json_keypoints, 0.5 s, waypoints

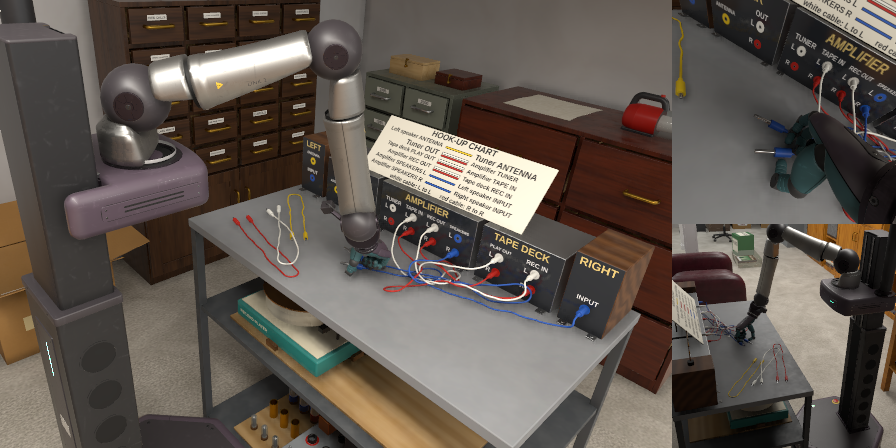R 497 -165 -4, -3 26 -97, 99 12 0, 14, tips 17 26 106, 17 68 108, 6 43 75, -10 40 66, -21 39 60. Base. Camera -348 -902 697, 64 62 -46, 72 -69 6
{"arm": {"points": [500.5, -196.4, 111.5, 479.6, -167.6, -4.3, 513.7, -163.4, -4.4], "thumb": [17.4, 26.1, 106.1], "index": [17.2, 67.6, 107.6], "middle": [6.4, 43.3, 74.6], "ring": [-9.8, 40.1, 66.4], "little": [-21.4, 39.1, 60.1]}, "base": [0.0, 0.0, 0.000]}

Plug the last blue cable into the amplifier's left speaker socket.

{"arm": {"points": [500.4, -195.7, 106.9, 483.8, -166.3, -8.9, 509.1, -163.3, -9.0], "thumb": [17.4, 31.1, 106.0], "index": [18.5, 59.7, 107.5], "middle": [6.6, 43.3, 74.3], "ring": [-9.9, 40.2, 65.8], "little": [-20.7, 39.1, 60.1]}, "base": [0.1, 0.5, 0.000]}
